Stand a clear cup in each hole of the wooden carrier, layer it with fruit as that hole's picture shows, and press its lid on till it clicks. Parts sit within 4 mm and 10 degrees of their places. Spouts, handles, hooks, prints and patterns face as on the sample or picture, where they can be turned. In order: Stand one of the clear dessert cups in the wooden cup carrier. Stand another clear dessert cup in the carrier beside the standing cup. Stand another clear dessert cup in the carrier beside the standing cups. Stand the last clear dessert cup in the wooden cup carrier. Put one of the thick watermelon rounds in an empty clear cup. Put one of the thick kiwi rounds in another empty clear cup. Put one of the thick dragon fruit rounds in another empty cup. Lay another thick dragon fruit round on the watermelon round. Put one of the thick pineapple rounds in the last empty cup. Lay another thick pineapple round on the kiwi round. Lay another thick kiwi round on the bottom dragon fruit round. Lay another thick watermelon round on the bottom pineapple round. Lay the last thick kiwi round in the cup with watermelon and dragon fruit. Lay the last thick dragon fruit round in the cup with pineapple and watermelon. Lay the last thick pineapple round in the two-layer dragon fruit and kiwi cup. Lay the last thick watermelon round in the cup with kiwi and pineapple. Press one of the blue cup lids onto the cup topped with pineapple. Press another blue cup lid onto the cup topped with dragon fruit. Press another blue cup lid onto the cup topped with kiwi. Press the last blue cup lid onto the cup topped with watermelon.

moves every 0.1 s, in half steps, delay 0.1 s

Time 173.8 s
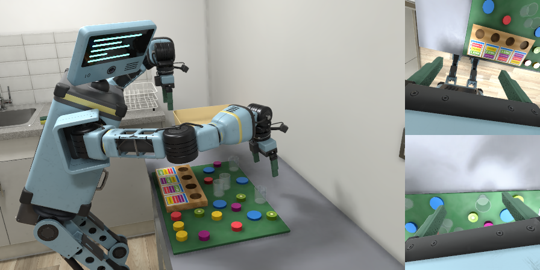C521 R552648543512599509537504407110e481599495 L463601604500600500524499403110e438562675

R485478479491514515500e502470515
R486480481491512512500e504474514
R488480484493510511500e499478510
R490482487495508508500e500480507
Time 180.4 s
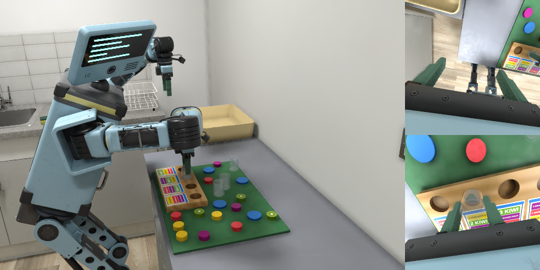C521 R479667580499600500524500403042e484597505 L457601659501600500524499403100e412576715

R500510500
R500506500
hold
hold
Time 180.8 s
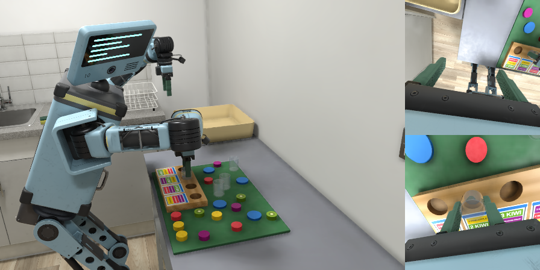C521 R479669580499600500524500403042e484597505 L457601659501600500524499403100e412576715

R500500500498500501513
hold
hold
hold
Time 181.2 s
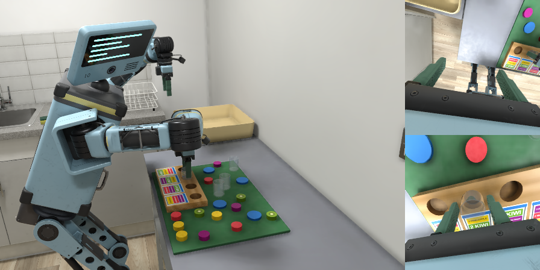C521 R479669580499600499524499403055e484597505 L457601659501600500524499403100e412576715

R500498500
R500486500501500497500
R501470502
R510448505e495466503
R526434512
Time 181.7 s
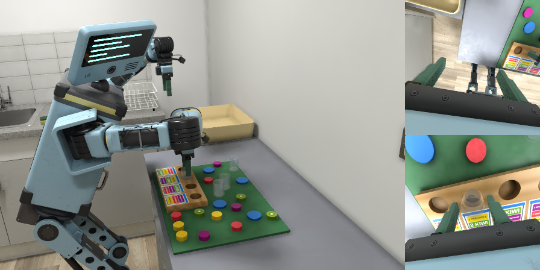C521 R479665580500600499524499403055e483594505 L457601659501600500524499403100e412576715

R552444527
R572468538
R585486544
R589498546e510508555
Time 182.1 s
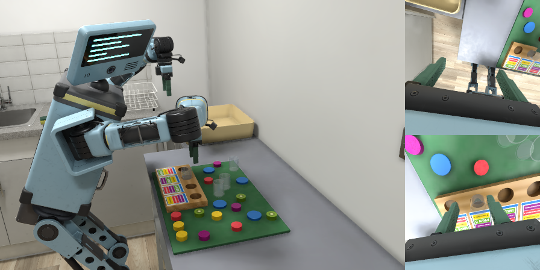C521 R491655587500600499524499403055e484591512 L457601659501600500524500403100e412576715

R589504546e508506559
R588508545e507514566
R589510546e504518568
R586518546e501522574
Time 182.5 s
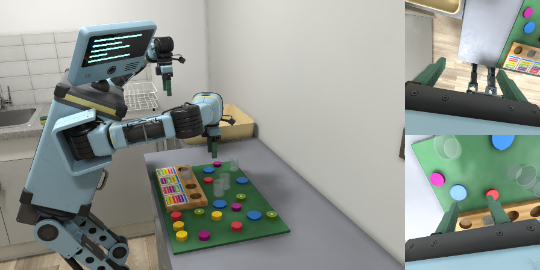C521 R510656596500600499524499403055e486594526 L457601659501600500524499403100e412576715

R585522544502500499500e499526583
R575524539
R551528525
R526526512
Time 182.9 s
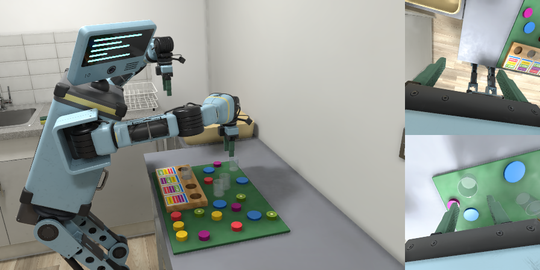C521 R527660605499600499524500403055e485600541 L457601659501600500524500403100e412576715

R512518504
hold
hold
hold
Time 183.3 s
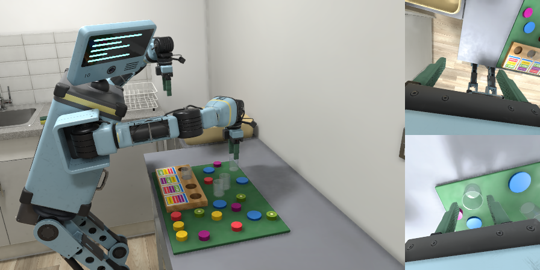C521 R529663606500600499524499403055e485601543 L457601659501600500524499403100e412576715

R500512500
R500522500
R499532498
R500532500
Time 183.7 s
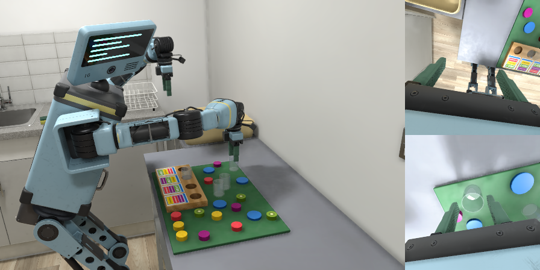C521 R529667606500600499524499403055e485603543 L457601659501600500524499403100e412576715

R500526500
R500518500
hold
hold
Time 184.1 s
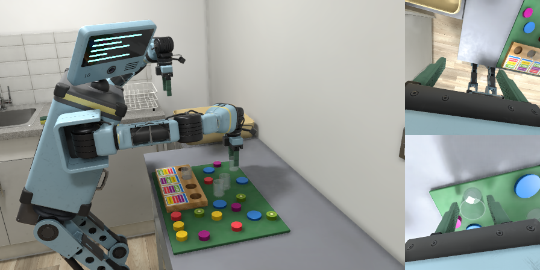C521 R529671606500600499524499403055e485606543 L457601659501600500524499403100e412576715

R500500500500500500484
hold
hold
hold
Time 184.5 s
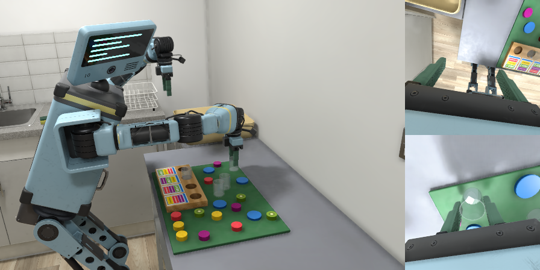C521 R529671606500600499524499403042e485606543 L457601659501600500524499403100e412576715

R500498500
R495488499500500500496
R483478499
R455472495e506472464
R427472491e506464449
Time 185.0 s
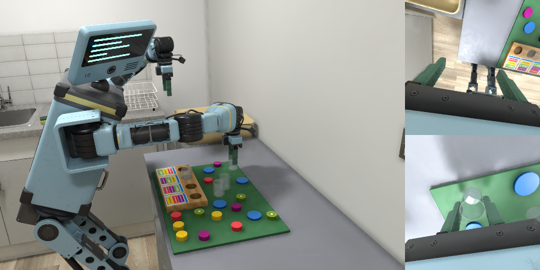C521 R526668606500600499524499403042e486603539 L457601659501600500524499403100e412576715

R410474487e505466447
R404478488e502472454
R402482489e499474461
R399484489
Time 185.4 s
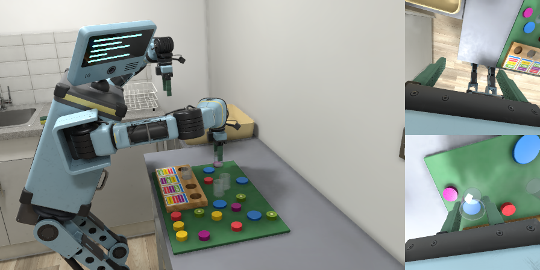C521 R507663603501600500524500403042e486596529 L457602659501600500524499403100e412576715

R398488487
R398490487498500501500
R402494489
R414500489e497486499 L500500500
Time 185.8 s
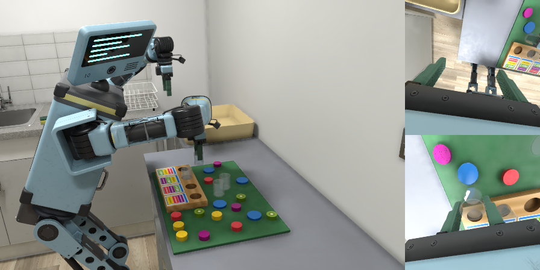C521 R486661601501600500524499403042e486593524 L457601659501600500524499403100e412576715

R436508492
R462512495
R483510499
hold
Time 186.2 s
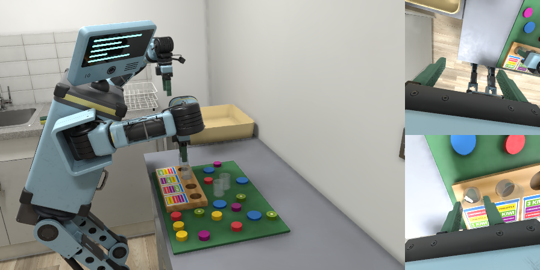C521 R474662599500600499524499403042e486592525 L457601659501600500524499403100e412576715

hold
hold
R501508502
R501516502
R500518500
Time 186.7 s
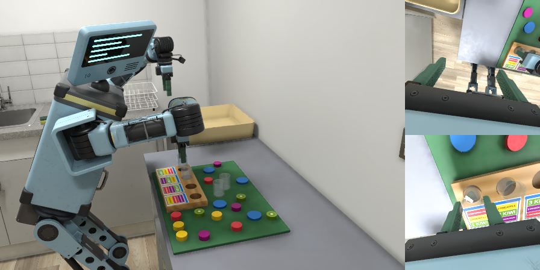C521 R474664600500600499524499403042e486593525 L457601659501600500524499403100e412576715

R502516499
R500518500
R500520500
R500516500
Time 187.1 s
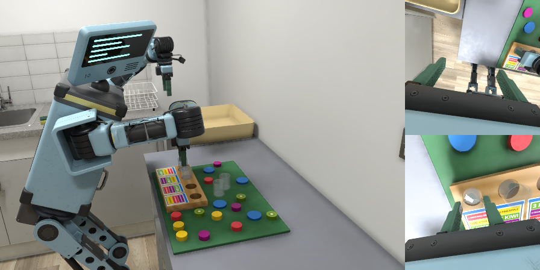C521 R474667600500600499525499403042e486595525 L457601659501600500524499403100e412576715

R500510500
R500506500
hold
hold
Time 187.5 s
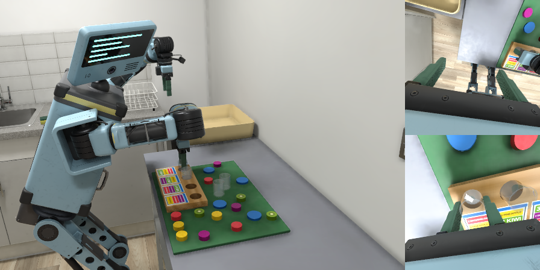C521 R474669600500600500524500403042e486596525 L457601659501600500524499403100e412576715

R500502500500500500514
hold
hold
hold
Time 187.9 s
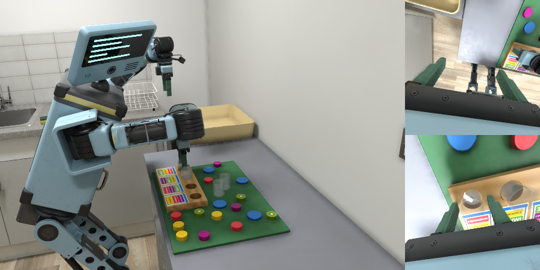C521 R474670600500600500525500403056e486596525 L457602659501600500524499403100e412576715

R500492500
R500478500
R503456498
R507432493500498500500e493462485
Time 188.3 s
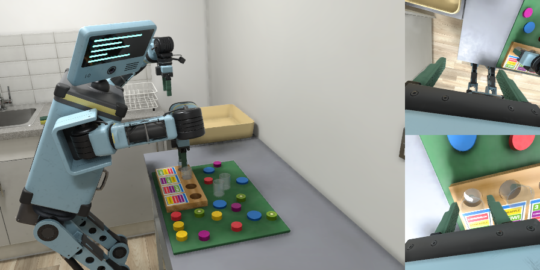C521 R474665599500600500524500403056e486594525 L457602659501600500524499403100e412576715

R525430480e492462472
R549446461500498500500e492472453
R568476447
R577494441500498500500
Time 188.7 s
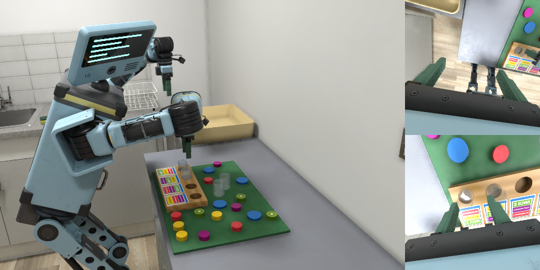C521 R483653592500600500526500403056e484588515 L457601659501600500524499403100e412576715

R577510439
R577514439500498500500
R578518440500498500500e492516453
R578520440e492514460
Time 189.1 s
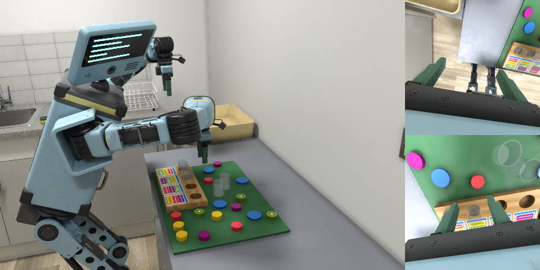C521 R500656579500600500527500404056e483592504 L457602659501600500524499403100e412576715

R577520441500498500500e493512469
R572522445
R556524457
R536526471499498498500
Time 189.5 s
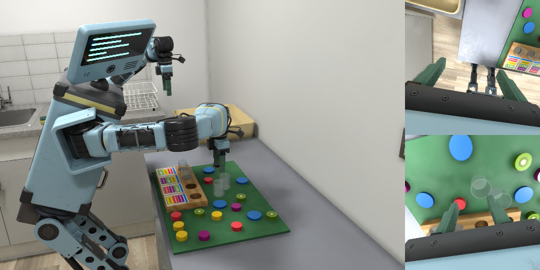C521 R514661567499600499528500404056e482596498 L457602659501600500524499403100e412575715

R519516486
hold
hold
hold
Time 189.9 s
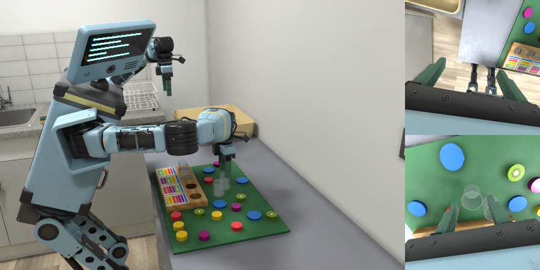C521 R517663566500600499529499404056e482597498 L457601659501600500524499403100e412575715

hold
R501510502
R501522502
R500532500
R502532499
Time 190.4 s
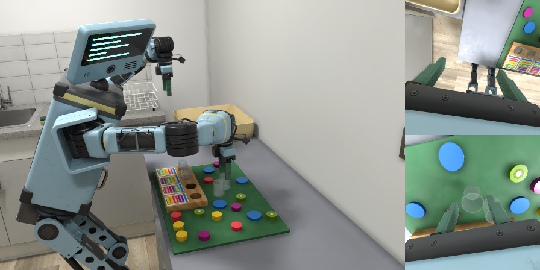C521 R517667566500600499529499404056e482599498 L457601659501600500524499403100e412575715

R500526500
R500518500
R500508500
hold
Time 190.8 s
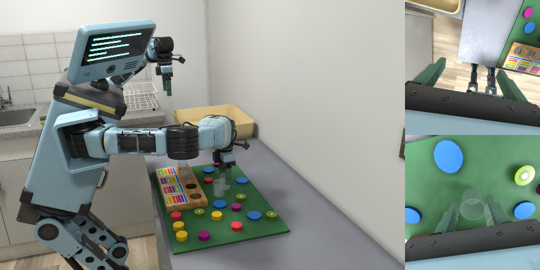C521 R517671566500600499529499404056e482601498 L457601659501600500524499403100e412575715

R500500500
R500500500500500500484
hold
hold
R500500500500500500496
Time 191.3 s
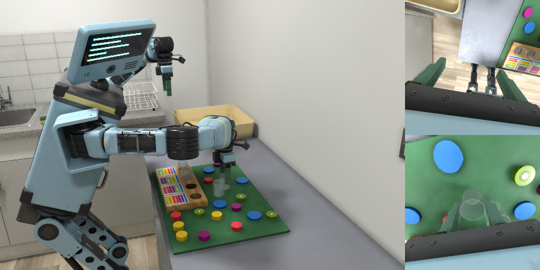C521 R517671566500600499529499404042e482601498 L457601659501600500524499403100e412575715

R500492500
R500478500
R497450499
R495420499e494458494
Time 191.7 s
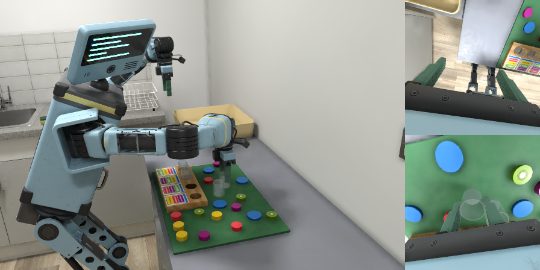C521 R517666566500600499529499404042e482599498 L457602659501600500524499403100e412575715

R472412496e489452486
R435428490e482460467
R410458487e478476457
R394498483e480496456
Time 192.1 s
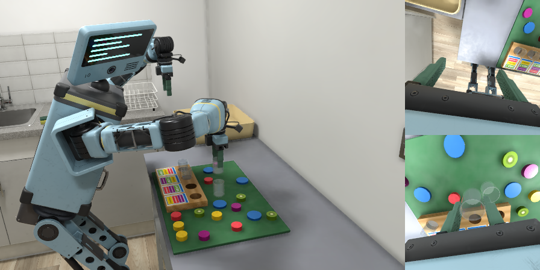C521 R505652564501600499529499404042e478591492 L457602659501600500524499403100e412576715

R395522485e483506461
R400544486e488512470
R427548491
R461544493
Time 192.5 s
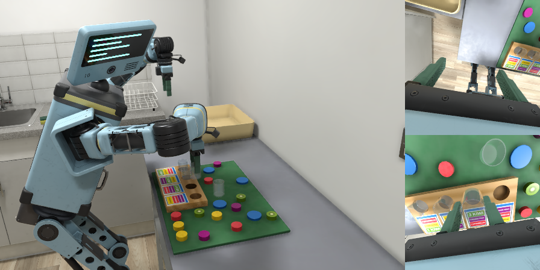C521 R485658561501600499529499404042e475593485 L457602659501600500524499403100e412576715

R487530498
hold
hold
R500500500
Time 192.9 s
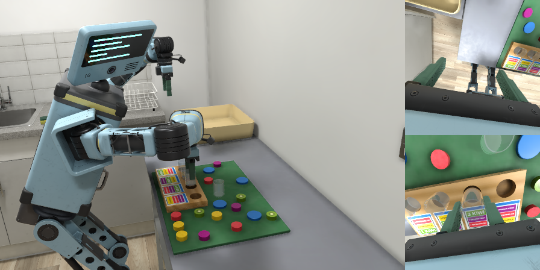C521 R483662561500600500529499404042e476595485 L457601659501600500524499403100e412576715

hold
R500504500
R500512500
R501518502
R501518502
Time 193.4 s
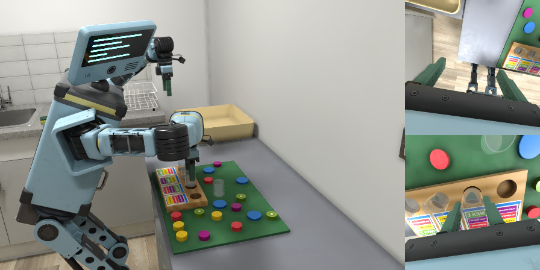C521 R484665561500600499529499404042e476596485 L457601659501600500524499403100e412576715

R500518500
R500518500
R500518500
R500514500
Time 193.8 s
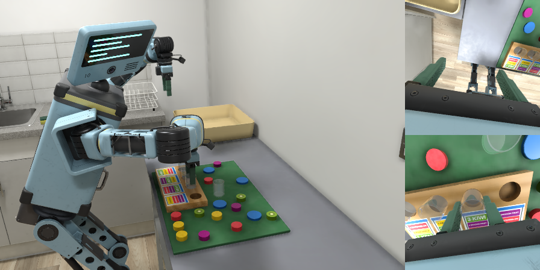C521 R484668561500600500529500404042e476598486 L457601659501600500524499403100e412576715

R500508500
hold
R500502500
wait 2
R500502500500500500513
